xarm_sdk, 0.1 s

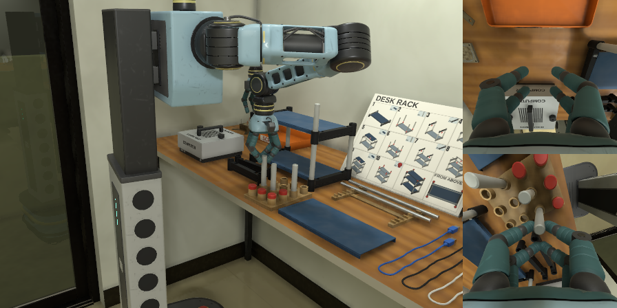R 266 -64 895, 0 0 -100, -98 22 0, 9, tips 19 -13 129, 19 12 130, -19 6 127, -19 -4 127. L 461 359 937, 0 -1 -100, 17 -99 1, 33, tips 19 25 131, 19 -25 131, -19 -25 131, -19 25 131. Base. Camera -323 -1116 1297, 40 86 -31, 91 -42 1
right.set_servo_cartesian([265.9, -64.4, 894.9, -180.0, -0.1, -102.7])
right.set_gripper_position(71)
right.move_thumb(18.6, -13.2, 129.5)
right.move_index(18.6, 12.3, 129.9)
right.move_middle(-18.6, 5.7, 127.3)
right.move_ring(-18.6, -4.5, 126.7)
left.set_servo_cartesian([460.8, 359.2, 936.7, 179.7, 0.0, 9.9])
left.set_gripper_position(254)
left.move_thumb(18.6, 24.9, 131.2)
left.move_index(18.6, -24.7, 131.1)
left.move_middle(-18.6, -24.9, 130.7)
left.move_ring(-18.6, 25.2, 131.1)
base.move(0.0, 0.0, 0.0)

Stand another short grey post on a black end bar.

right.set_servo_cartesian([291.8, -65.4, 952.6, -180.0, -0.2, -102.2])
right.set_gripper_position(0)
right.move_thumb(18.6, 4.4, 121.9)
right.move_index(18.6, -14.8, 115.9)
right.move_middle(-18.6, -12.3, 117.2)
right.move_ring(-18.6, 14.3, 115.9)
left.set_servo_cartesian([460.5, 359.0, 936.8, 179.7, 0.0, 9.9])
left.move_thumb(18.6, 24.9, 131.1)
left.move_index(18.6, -24.8, 131.0)
left.move_middle(-18.6, -25.0, 130.7)
left.move_ring(-18.6, 25.7, 130.9)
base.move(-0.1, -0.2, 0.0)
